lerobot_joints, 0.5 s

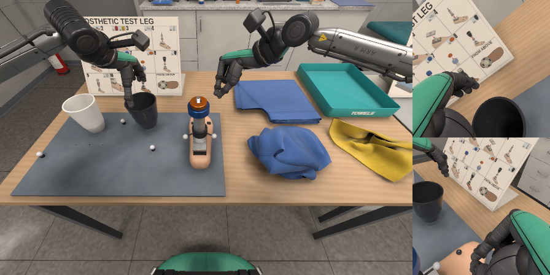R joints 97 47 -85 99 -82 49 -151, 539 -33 990, -23 41 -89, 87 49 0, 0, tips 15 37 123, 19 48 125, 6 44 68, -10 41 61, -21 40 55. L joints 82 56 -66 108 57 -78 49, 568 206 973, 0 0 -100, -100 0 0, 96, tips 15 16 120, 21 -110 121, 4 -112 122, -13 -114 118, -28 -109 99. Torso joints 222. Base. Head 0 42. Camera 148 0 1266, 63 0 -77, 0 -100 0
{"right_j1.pos": 97.1, "right_j2.pos": 47.1, "right_j3.pos": -85.2, "right_j4.pos": 99.3, "right_j5.pos": -82.1, "right_j6.pos": 49.3, "right_j7.pos": -150.8, "right_grip.pos": 0, "right_thumb_x.pos": 14.6, "right_thumb_y.pos": 37.1, "right_thumb_z.pos": 123.4, "right_index_x.pos": 18.6, "right_index_y.pos": 48.3, "right_index_z.pos": 124.7, "right_middle_x.pos": 6.4, "right_middle_y.pos": 44.0, "right_middle_z.pos": 68.3, "right_ring_x.pos": -10.2, "right_ring_y.pos": 41.2, "right_ring_z.pos": 61.0, "right_little_x.pos": -21.4, "right_little_y.pos": 40.4, "right_little_z.pos": 55.3, "left_j1.pos": 82.4, "left_j2.pos": 55.9, "left_j3.pos": -65.7, "left_j4.pos": 108.3, "left_j5.pos": 56.8, "left_j6.pos": -78.4, "left_j7.pos": 49.5, "left_grip.pos": 100, "left_thumb_x.pos": 15.0, "left_thumb_y.pos": 16.0, "left_thumb_z.pos": 120.5, "left_index_x.pos": 20.8, "left_index_y.pos": -110.4, "left_index_z.pos": 121.3, "left_middle_x.pos": 4.0, "left_middle_y.pos": -112.2, "left_middle_z.pos": 121.8, "left_ring_x.pos": -12.5, "left_ring_y.pos": -113.7, "left_ring_z.pos": 117.7, "left_little_x.pos": -27.7, "left_little_y.pos": -108.7, "left_little_z.pos": 99.3, "t1.pos": 221.6, "forward.pos": 0.0, "left.pos": 0.0, "turn_left.pos": 0.0, "pan.pos": 0.0, "tilt.pos": 41.9}

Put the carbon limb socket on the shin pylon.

{"right_j1.pos": 97.1, "right_j2.pos": 47.1, "right_j3.pos": -85.2, "right_j4.pos": 99.2, "right_j5.pos": -82.1, "right_j6.pos": 49.3, "right_j7.pos": -150.8, "right_grip.pos": 0, "right_thumb_x.pos": 14.6, "right_thumb_y.pos": 41.4, "right_thumb_z.pos": 122.9, "right_index_x.pos": 17.8, "right_index_y.pos": 50.3, "right_index_z.pos": 124.6, "right_middle_x.pos": 6.4, "right_middle_y.pos": 44.0, "right_middle_z.pos": 68.9, "right_ring_x.pos": -10.5, "right_ring_y.pos": 40.9, "right_ring_z.pos": 61.2, "right_little_x.pos": -21.0, "right_little_y.pos": 40.0, "right_little_z.pos": 55.7, "left_j1.pos": 79.8, "left_j2.pos": 56.3, "left_j3.pos": -66.7, "left_j4.pos": 108.8, "left_j5.pos": 54.4, "left_j6.pos": -76.1, "left_j7.pos": 50.5, "left_grip.pos": 100, "left_thumb_x.pos": 15.0, "left_thumb_y.pos": 19.3, "left_thumb_z.pos": 119.5, "left_index_x.pos": 20.8, "left_index_y.pos": -113.0, "left_index_z.pos": 120.3, "left_middle_x.pos": 4.0, "left_middle_y.pos": -113.8, "left_middle_z.pos": 121.5, "left_ring_x.pos": -12.6, "left_ring_y.pos": -113.7, "left_ring_z.pos": 117.7, "left_little_x.pos": -28.1, "left_little_y.pos": -111.4, "left_little_z.pos": 96.8, "t1.pos": 221.6, "forward.pos": -0.1, "left.pos": 0.0, "turn_left.pos": 0.0, "pan.pos": 0.0, "tilt.pos": 41.9}
